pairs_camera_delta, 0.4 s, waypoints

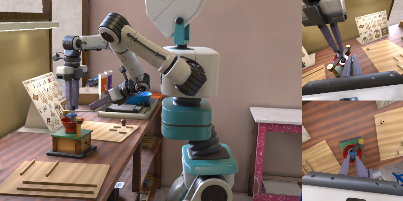R -324 23 1791, -3 98 19, 61 -13 78, 21. L -240 24 1818, -80 37 48, 46 -15 88, 6. Base. Camera 573, 3 -98 -19

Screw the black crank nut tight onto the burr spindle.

R: position x=-1 y=+1 z=+1 rotation rx=-0.2 ry=+7.2 rz=+1.4 grip=-9 | L: position x=-1 y=+8 z=+2 rotation rx=-0.2 ry=+0.3 rz=-1.6 grip=-6 | base forward=+0 left=+0 turn_left=+0.0
